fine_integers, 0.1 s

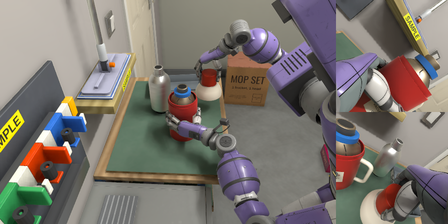R 311 -485 1004, 0 0 -100, 92 -40 0, 54, tips 15 9 124, 21 78 125, 3 80 125, -13 73 121. L 429 -338 952, 11 -99 0, -99 -11 0, 96, tips 15 12 123, 21 -107 123, 4 -107 126, -12 -106 122. Base. Camera 494 434 1575, -1 -78 -63, -100 5 -5
31093,-48501,100378,-26251,-17244,66,5425,1499,942,12444,2102,7771,12536,307,7962,12545,-1258,7298,12138,42851,-33807,95168,12883,-11565,12926,9600,1500,1177,12270,2112,-10718,12319,425,-10665,12602,-1245,-10609,12225,0,0,0

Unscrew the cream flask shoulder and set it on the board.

31126,-48404,95578,-26230,-17271,13,3923,1673,5344,11248,2011,5248,11907,461,6330,12118,-1196,6786,12035,42844,-33803,95186,12898,-11534,12899,8869,1382,-2413,12466,2092,-8290,12883,497,-8755,12707,-1193,-9194,12513,-3,6,-1
